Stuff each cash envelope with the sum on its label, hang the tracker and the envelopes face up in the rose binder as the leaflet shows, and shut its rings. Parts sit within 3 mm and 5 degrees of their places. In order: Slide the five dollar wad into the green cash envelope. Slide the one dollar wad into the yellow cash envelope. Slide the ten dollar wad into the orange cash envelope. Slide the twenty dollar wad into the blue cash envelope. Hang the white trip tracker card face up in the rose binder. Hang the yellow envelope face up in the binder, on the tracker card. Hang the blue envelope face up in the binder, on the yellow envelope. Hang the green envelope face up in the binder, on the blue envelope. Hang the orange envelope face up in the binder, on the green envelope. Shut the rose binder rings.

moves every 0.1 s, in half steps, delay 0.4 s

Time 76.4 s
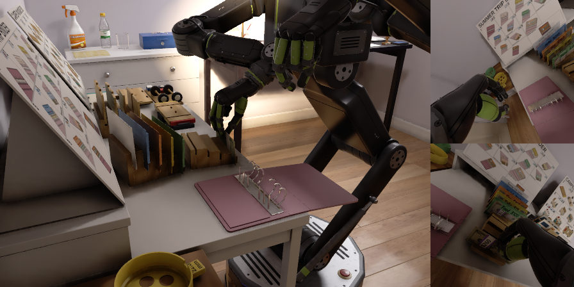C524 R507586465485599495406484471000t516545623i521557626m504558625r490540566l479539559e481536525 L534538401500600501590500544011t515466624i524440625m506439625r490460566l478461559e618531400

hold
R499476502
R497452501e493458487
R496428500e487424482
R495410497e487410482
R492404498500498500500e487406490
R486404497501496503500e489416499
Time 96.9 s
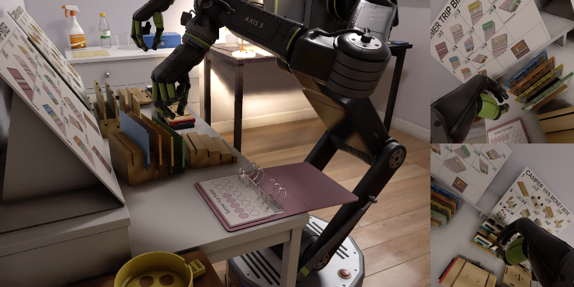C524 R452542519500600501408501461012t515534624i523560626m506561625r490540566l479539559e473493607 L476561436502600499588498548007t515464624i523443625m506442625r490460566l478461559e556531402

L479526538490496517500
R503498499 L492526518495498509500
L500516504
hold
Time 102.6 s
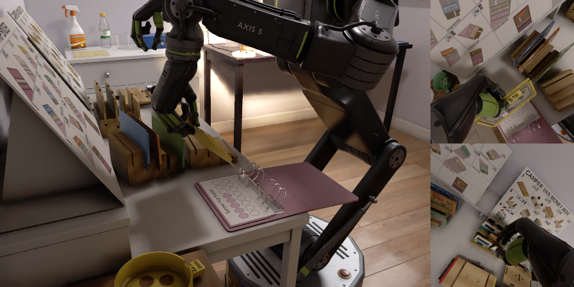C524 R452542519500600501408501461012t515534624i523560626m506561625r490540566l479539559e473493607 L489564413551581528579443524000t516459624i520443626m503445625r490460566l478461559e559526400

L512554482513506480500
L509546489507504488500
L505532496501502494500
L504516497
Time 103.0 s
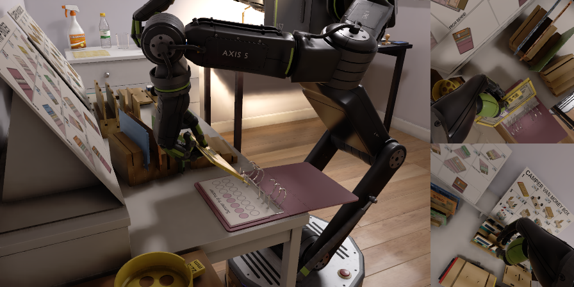C524 R452542519500600501408501461012t515534624i523560626m506561625r490540566l479539559e473493607 L493574407567565535566426511000t516459624i520443626m503445625r490460566l478461559e551528404

hold
hold
hold
hold
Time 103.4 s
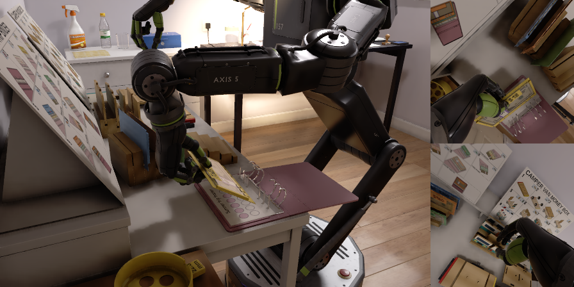C524 R452542519500600501408501461012t515534624i523560626m506561625r490540566l479539559e473493607 L494582405572559536561421507000t516459624i520443626m503445625r490460566l478461559e547530407

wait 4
L503496504
hold
hold
hold
L521492507506492497500
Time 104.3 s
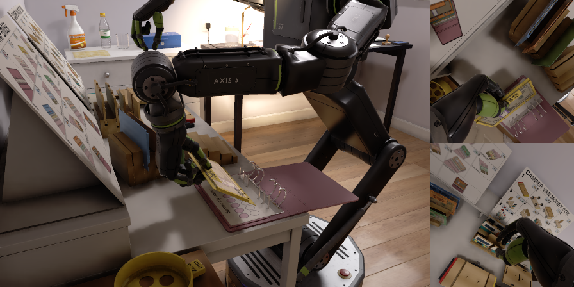C524 R452542519500600501408501461012t515534624i523560626m506561625r490540566l479539559e473493607 L494581405572560535561421508000t516459624i520443626m503445625r490460566l478461559e547530407

L541488513513486493500
L542496514512490491500
L534504512507496492500
L520508509504500493500
L510510506503500495500
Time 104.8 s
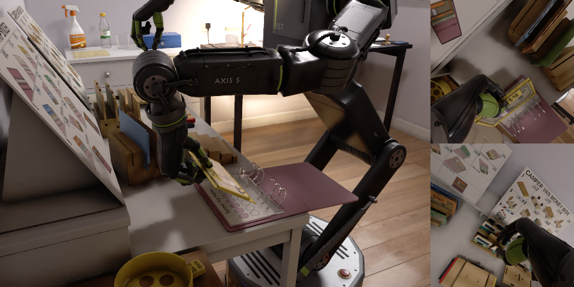C524 R452542519500600501408501461012t515534624i523560626m506561625r490540566l479539559e473493607 L497580407572557540560420507000t516459624i520443626m503445624r490460566l478461559e552531405

L504512505503500495500
L502514501
L500514500500500496500
L502516501501500494500
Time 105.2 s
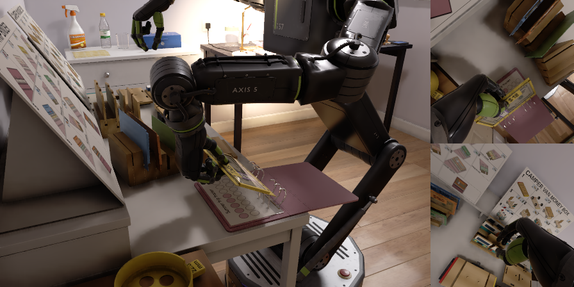C524 R453542519500600501408500461012t515534624i523560626m506561625r490540566l479539559e473493607 L503582409573551545555417505000t516459624i520443626m503445624r490460566l478461559e555534404

L499520502503500495500
L499522502503502495500
L500514500500502496500
hold
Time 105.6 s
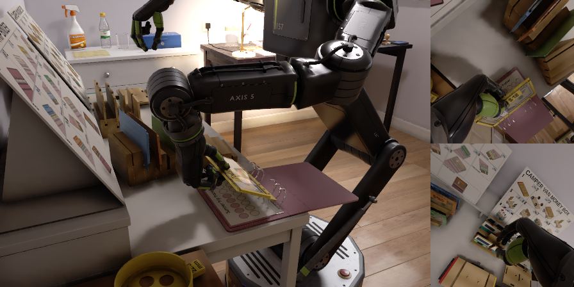C524 R452542519500600501408501461012t515534624i523560626m506561625r490540566l479539559e473493607 L503585409575548546552415504000t516459624i520443626m503445624r490460566l478461559e552535406

L502498501
hold
L502500501t501490497i500507498m501499501
L500508500501500498500t500497499i500502499m500500501
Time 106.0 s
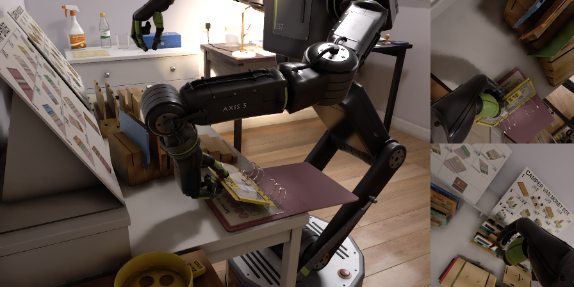C524 R452542519500600501408501461012t515534624i523560626m506561625r490540566l479539559e473493607 L503589409577544546549413502000t516459624i520443626m503445624r490460566l478461559e549535408

L497518501500504496500t500501500i500499500m500499500
L496522503500506496500t500503500i499497500m499498499
L497520501499504497500t500504500i499496500m499497499
L497510498
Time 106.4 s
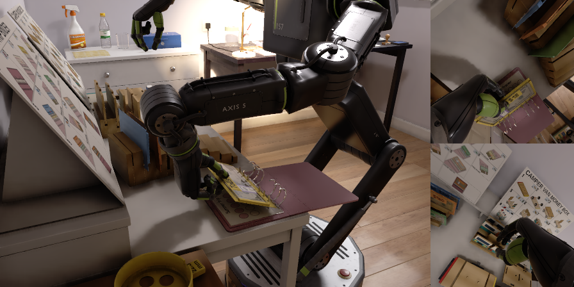C524 R453542519500600501408500461012t515534624i523560626m506561625r490540566l479539559e473493607 L503590409577544546548412502001t516460624i521442626m504444626r490460566l478461559e548536409

L495500497498502503500
L490496497496502507500
L485494494493500512500i500501500
L478492490492498518500i500501500
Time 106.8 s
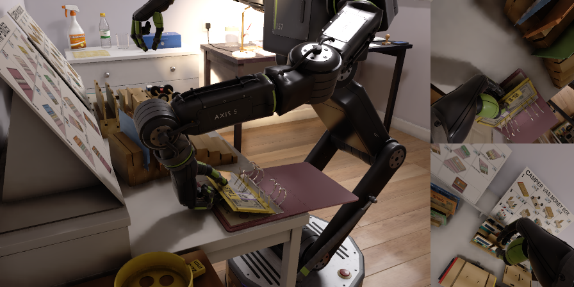C524 R452542519500600501408501461012t515534624i523560626m506561625r490540566l479539559e473493607 L502594408580542544546411501008t516463624i520438626m503442625r490460566l478461559e543536413

L475488488492500523500
L483478493491500525500t500502500i501500500m501500500
L497466501490500522500i502501500m502500501e551488462
L504448509488498525500t499502500i503501500e563486457
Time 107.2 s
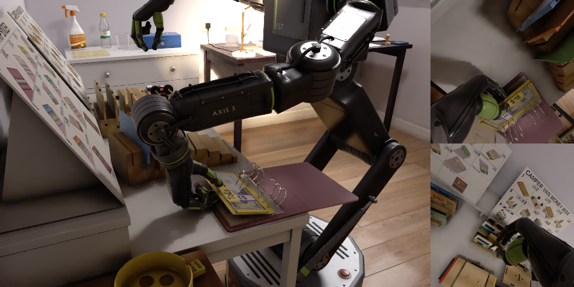C524 R452542519500600501408501461012t515534624i523560626m506561625r490540566l479539559e473493607 L498594407576551541554416505010t516464624i520438626m502441625r490460566l478461559e544535411

L501430519484496528500i503501499m502499500e567486462
L492428527483494530500m502499500e546484471
L476432535483492530500
L468434537483490527500
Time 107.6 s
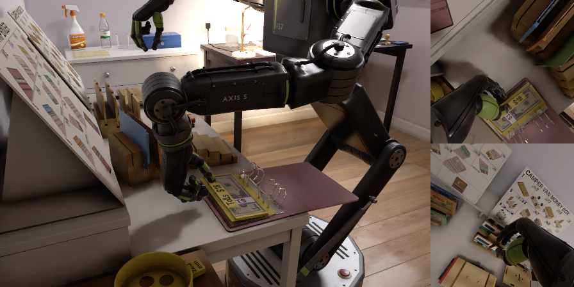C524 R452542519500600501408501461012t515534624i523560626m506561625r490540566l479539559e473493607 L495587406565567537568428511011t516466624i522439626m504440626r490460566l478461559e555533404

L466436536483490527500
L466440536482490529500
L467446539480492528500
L463450541481492526500
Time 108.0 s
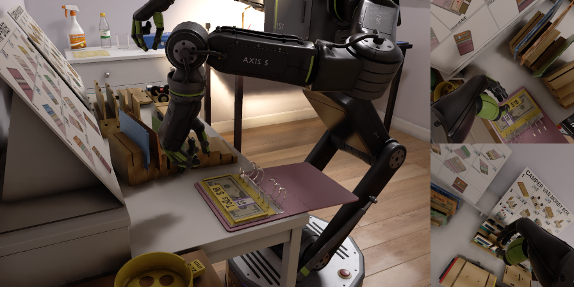C524 R453542519500600501408501461012t515534624i523560626m506561625r490540566l479539559e473493607 L490573413546584529581447524012t515466624i523440625m506440625r490460566l478461559e563530399

L460456542483490527500
L457464545482490529500
L455470548482492529500
L454476550480492528500
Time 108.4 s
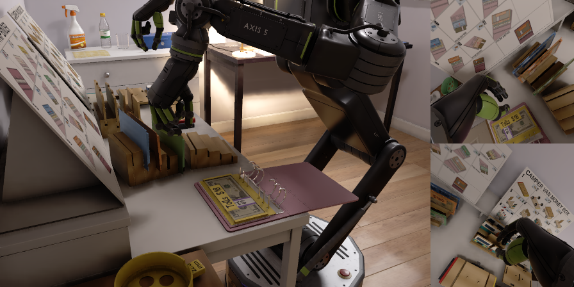C524 R453542519500600501408501461012t515534624i523560626m506561625r490540566l479539559e473493607 L481562421526595519588469536012t515466624i523440625m506440625r490460566l478461559e561527399

L454486550480490528500
L450496552482490529500e454508529
L447504553483492527500
L451510551484492525500
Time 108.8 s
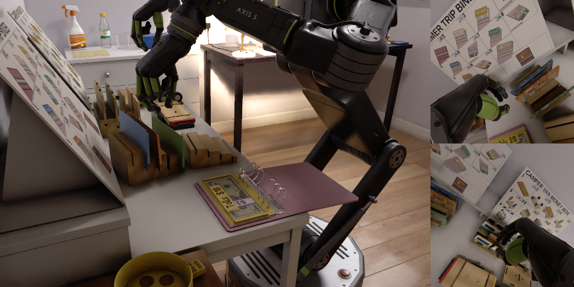C524 R452542519500600501408501461012t515534624i523560626m506561625r490540566l479539559e473493607 L470555430504600505589494545012t515466624i523440625m506440625r490460566l478461559e554528402

L460520544485492523500
L474526527489496516500
L489524512493498508500
L498514503
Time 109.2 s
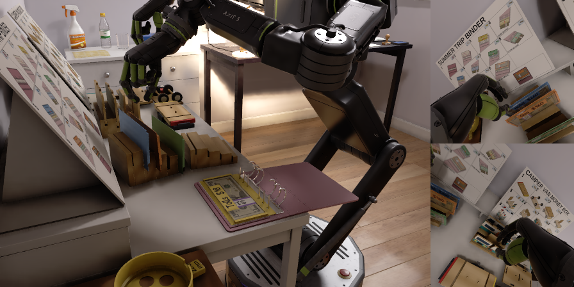C524 R452542519500600501408501461012t515534624i523560626m506561625r490540566l479539559e473493607 L457556441484598492584518550012t515466624i523440625m506440625r490460566l478461559e544531409

hold
hold
hold
hold
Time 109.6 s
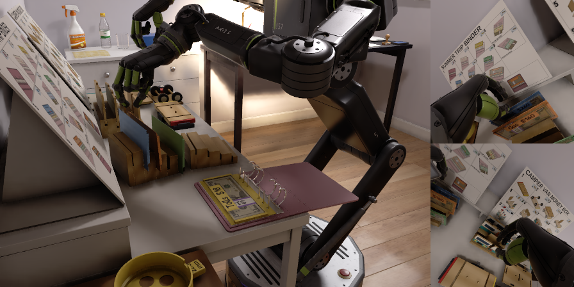C524 R452542520500600501408501461012t515534624i523560626m506561625r490540566l479539559e473493607 L453561445477596485581527551012t515466624i523440625m506440625r490460566l478461559e541534413

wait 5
L504498497
hold
hold
hold
L503514499
L503532499502500501500
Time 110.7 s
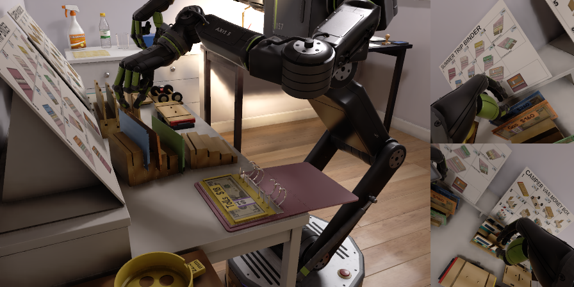C524 R452542520500600501408501461012t515534624i523560626m506561625r490540566l479539559e473493607 L453561445477596486582527551012t515466624i523440625m506440625r490460566l478461559e542534413

L503544499e509516500
L503544499
L501534498
L503522499
L503508499
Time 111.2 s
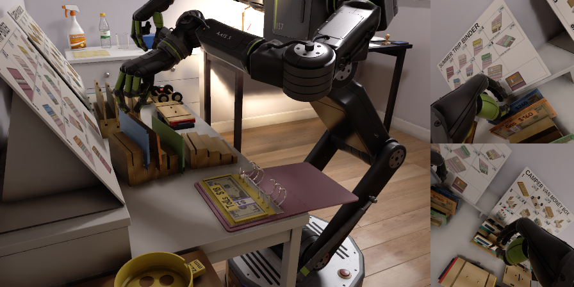C524 R452542520500600500408501461012t515534624i523560626m506561625r490540566l479539559e473493607 L453566445476596486582527551012t515466624i523440625m506440625r490460566l478461559e543537413

hold
Lt499503501
Lt499504501
Lt500502501i498505500m498505500
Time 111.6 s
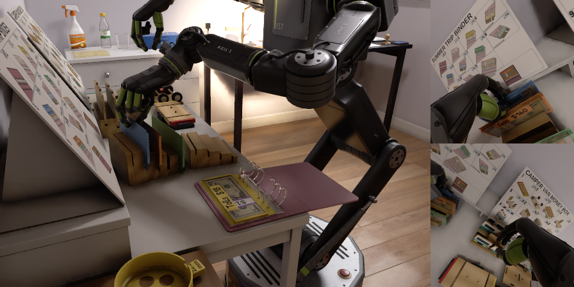C524 R452542520500600501408501461012t515534624i523560626m506561625r490540566l479539559e473493607 L453572444476596486581527551009t515464624i523440625m506440625r490460566l478461559e544539414

Lt502485496
Lt503482495i498505500
Li499506499
L502498501t502487495i498509497m500504498
Li498511497m500507497
Li499510497m500510495
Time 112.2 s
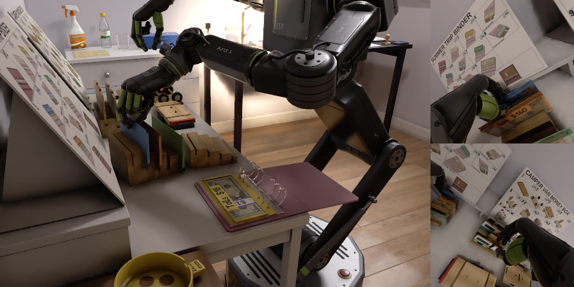C524 R452542520500600501408501461012t515534624i523560626m506561625r490540566l479539559e473493607 L453573444477596486582527551002t516460624i522443626m504443626r490460566l478461559e544539414

Lm500511495
Li500508497m501511494
hold
hold
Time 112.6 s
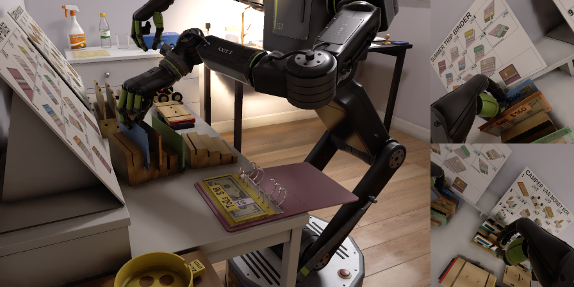C524 R452542520500600501408501461012t515534624i523560626m506561625r490540566l479539559e473493607 L453573445476596486582527551001t516458623i520442626m504442626r490460566l478461559e544540414

L504474497
L504446497
L506418494502502497500
L510406487505502491500e490448485
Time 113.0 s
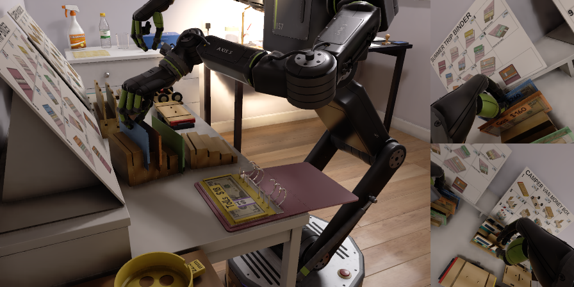C524 R452542520500600501408501461012t515534624i523560626m506561625r490540566l479539559e473493607 L453573445476596486582527551001t516459624i521443626m504443625r490460566l478461559e544540414

L519410474509504484500e498442478
L530428462514506478500
L543456451517508473500
L551480446518510471500
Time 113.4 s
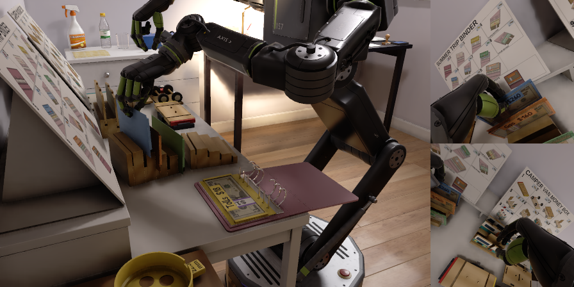C524 R452542520500600501408501461012t515534624i523560626m506561625r490540566l479539559e473493607 L454560444478597488583525551000t516459624i521443626m504444625r490460566l478461559e542532411

L554498443518508471500
L554506443518508471500
L551512446519508470500
L549518449519508470500
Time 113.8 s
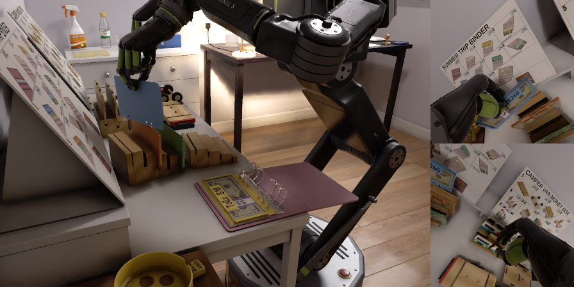C524 R452542520500600500408501461012t515534624i523560626m506561625r490540566l479539559e473493607 L461548435495600499588505548000t517459624i521442626m504446624r490460566l478461559e547524405

L547522453519510470500
L545526456519510470500
L540532461518508471500
L536538465518508471500
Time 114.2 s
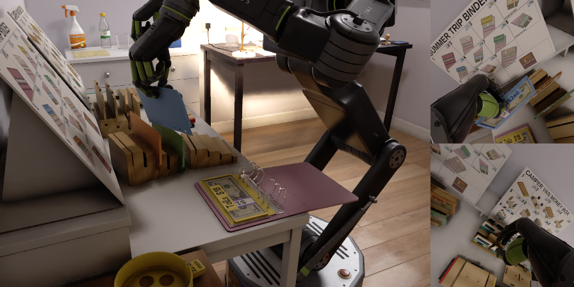C524 R452542519500600501408500461012t515534624i523560626m506561625r490540566l479539559e473493607 L473550424518598513589479541000t517459624i521442626m504446624r490460566l478461559e555523401

L534542468518508471500
L531546474517508470500
L530552475517508470500
L528558479518510471500
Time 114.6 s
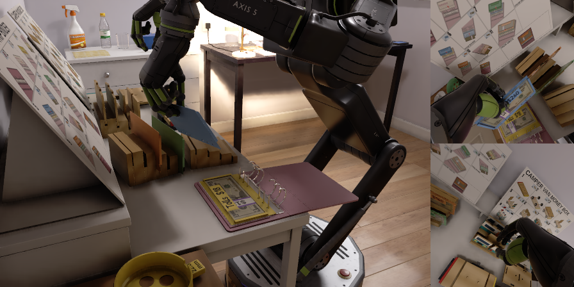C524 R452542519500600501408500461012t515534624i523560626m506561625r490540566l479539559e473493607 L483556414540588525583454530000t517459624i521442626m504446624r490460566l478461559e557524400

L525566480517508473500
L521568482513506477500
L515556490508504486500
L508536498503502495500e486506508
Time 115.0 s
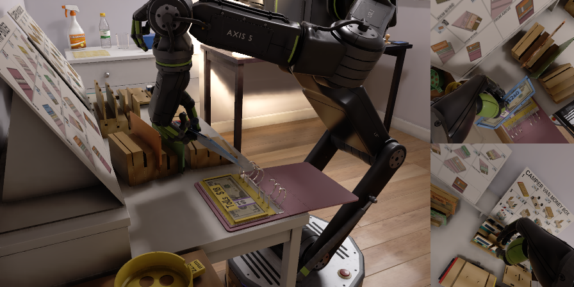C524 R452542519500600501408500461012t515534624i523560626m506561625r490540566l479539559e473493607 L491567409560573533572433517000t517459624i521442626m504446624r490460566l478461559e553527403

L504516500
hold
hold
hold
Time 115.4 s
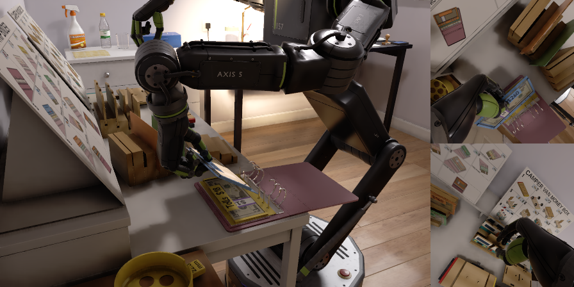C524 R452542519500600501408501461012t515534624i523560626m506561625r490540566l479539559e473493607 L495580406571560537562422507000t517459624i521442626m504446624r490460566l478461559e549530406

hold
hold
hold
hold
hold
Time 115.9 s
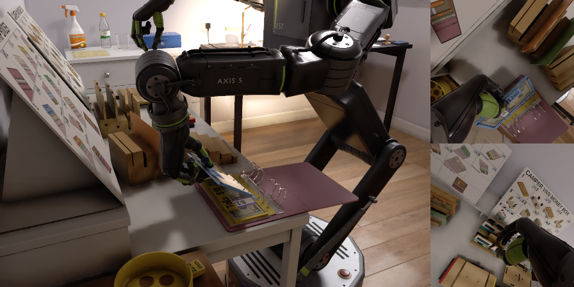C524 R452542519500600501408501461012t515534624i523560626m506561625r490540566l479539559e473493607 L495581406571560536562422507000t517459624i521442626m504446624r490460566l478461559e549530406

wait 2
L518494505513500498500
L534492510524498495500
L540498511520498493500
L533504511508500493500
L520508509504500493500
L510510506503500495500
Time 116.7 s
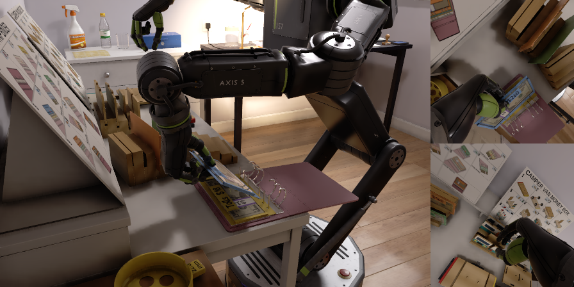C524 R452542519500600501408501461012t515534624i523560626m506561625r490540566l479539559e473493607 L498580407572555542560420501000t517459624i521442626m504446624r490460566l478461559e551531405

L504512505502500497500
L502514501500500496500
L500514500500500496500
L500516500502500497500
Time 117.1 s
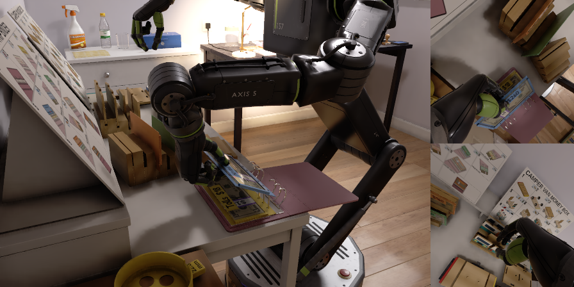C524 R453542519500600501408500461012t515534624i523560626m506561625r490540566l479539559e473493607 L503582408575550544557418497000t517459624i521442626m504446624r490460566l478461559e554534404

L500520500503500495500
L500522500502500492500
L501514503
hold
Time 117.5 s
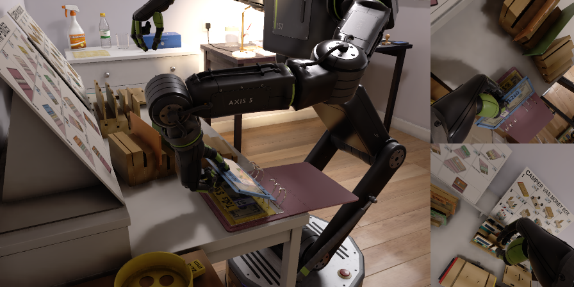C524 R452542519500600501408501461012t515534624i523560626m506561625r490540566l479539559e473493607 L503586408576547545554416496000t517459624i521442626m504446624r490460566l478461559e551535406

hold
hold
L498514499497502494500t500493498i500504499m500499501
L495528497492504489500t501500500i500501500m500501500
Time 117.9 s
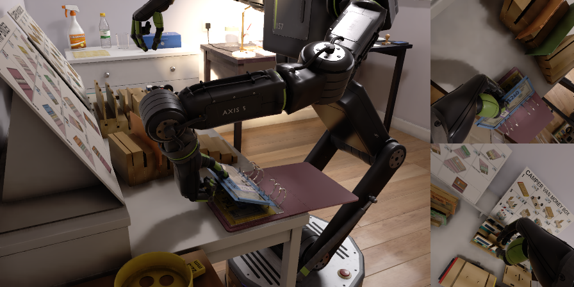C524 R452542519500600501408501461012t515534624i523560626m506561625r490540566l479539559e473493607 L503589409578543545551414495000t517459624i521442626m504446624r490460566l478461559e548535409

L492518498494502494500t500502500i500498500m500498500
L492500498496500503500t500504500i499496500m500497499
L489494496495500509500
L483494493493500512500
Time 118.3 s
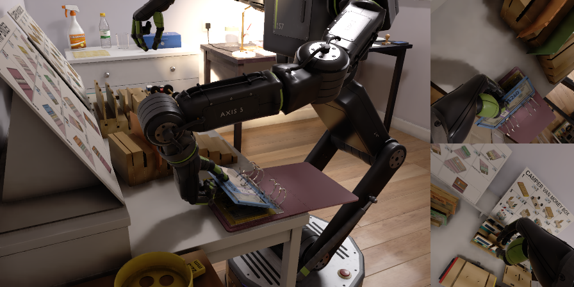C524 R453542519500600501408500461012t515534624i523560626m506561625r490540566l479539559e473493607 L502593408580541543547412497001t517460624i521442626m504445625r490460566l478461559e543535412

L476494489492500518500
L473490487492500523500
L483480493490500522500t500501500i501500500m500501500
L497466501490500522500t499502500i502501499m501500501
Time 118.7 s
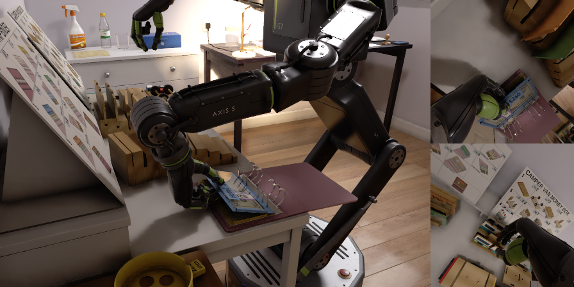C524 R453542519500600501408501461012t515534624i523560626m506561625r490540566l479539559e473493607 L499593407578547542551414500008t517463624i520438626m504442624r490460566l478461559e542535413

L508450511488498525500t498502500i503501499m502499501e575492452
L508436523485496531500t498502500i502501499m502498501
L501438535483494530500i502501500
L490446543483492527500
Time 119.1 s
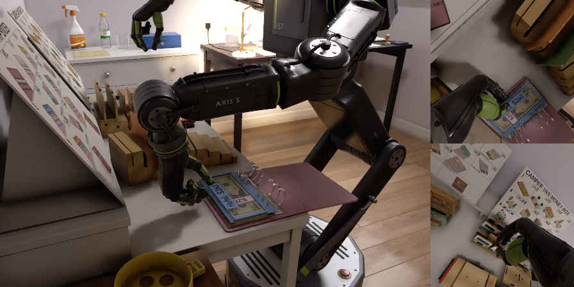C524 R452542519500600501408501461012t515534624i523560626m506561625r490540566l479539559e473493607 L495589405569562537565424506009t517464624i521438626m504442624r490460566l478461559e550534407

L485454547483490527500
L483456548482490529500
L483458548482490529500
L482460549483490527500
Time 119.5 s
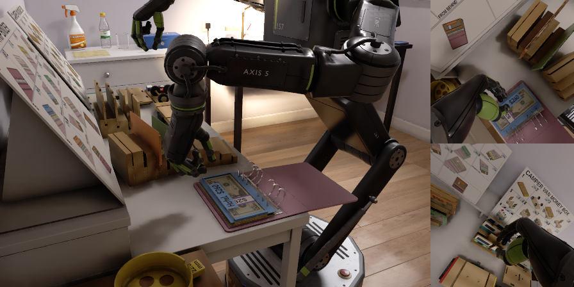C524 R453542519500600501408500461012t515534624i523560626m506561625r490540566l479539559e473493607 L494578411552580531579442517011t515466624i523440626m506440625r490460566l478461559e564532399

L481464551483490527500
L479468555482490529500
L477474558482490529500
L476478560483490527500
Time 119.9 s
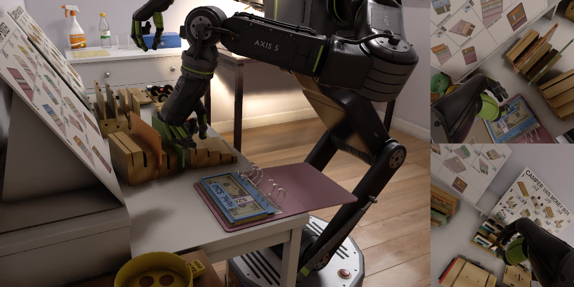C524 R453542519500600501408501461012t515534624i523560626m506561625r490540566l479539559e473493607 L489569421531592522588463531011t515466624i524440626m506440625r490460566l478461559e568531398

L475486562481490526500
L474490563481488526500
L472496567482490529500e448514531
L471502569482490529500
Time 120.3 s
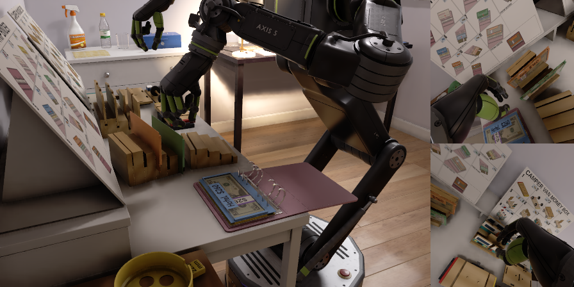C524 R452542519500600501408501461012t515534624i523560626m506561625r490540566l479539559e473493607 L483564433509599510590487541011t515466624i524440626m506440625r490460566l478461559e564532399

L474512563482490524500
L478522556484492521500
L487524536489494515500
L495524518495498509500
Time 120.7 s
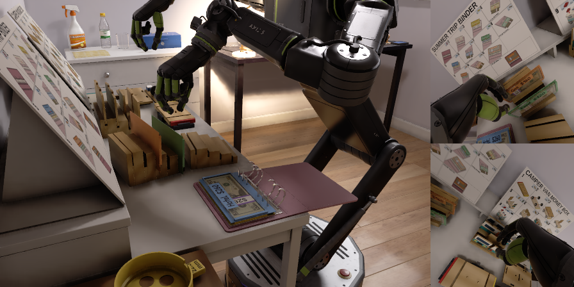C524 R452542519500600501408500461012t515534624i523560626m506561625r490540566l479539559e473493607 L475563447488599495586513549011t515466624i524440626m506440625r490460566l478461559e553536406

L500514504
L503504499
hold
hold
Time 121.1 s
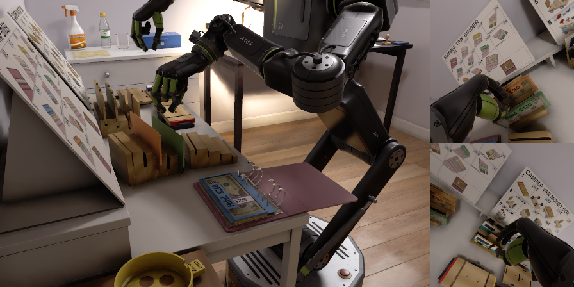C524 R452542520500600501408501461012t515534624i523560626m506561625r490540566l479539559e473493607 L471568455477596486582527551011t515466624i524440626m506440625r490460566l478461559e547542412

hold
hold
hold
hold
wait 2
